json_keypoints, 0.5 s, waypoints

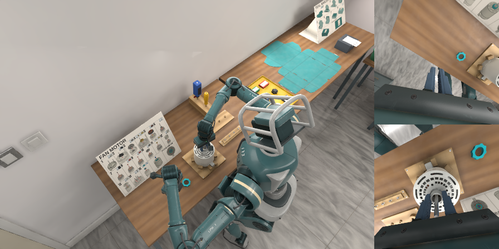R 347 17 918, 1 -1 -100, 40 91 0, 27. L 321 332 994, 1 0 -100, 10 -99 0, 9. Base. Camera -11 625 2147, 35 -46 -82, -83 -56 -4
{"right": {"points": [346.4, 17.5, 1038.0, 337.9, -4.6, 918.0, 356.8, 38.2, 917.9]}, "left": {"points": [319.8, 331.7, 1113.5, 322.0, 317.6, 993.5, 319.1, 346.0, 993.5]}, "base": [0.0, 0.0, 0.000]}

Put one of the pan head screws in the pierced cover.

{"right": {"points": [346.3, 17.8, 1042.4, 334.8, -11.5, 922.5, 359.8, 45.0, 922.2]}, "left": {"points": [319.9, 331.7, 1113.5, 322.1, 317.2, 993.5, 319.1, 346.3, 993.5]}, "base": [-0.1, -0.1, 0.000]}
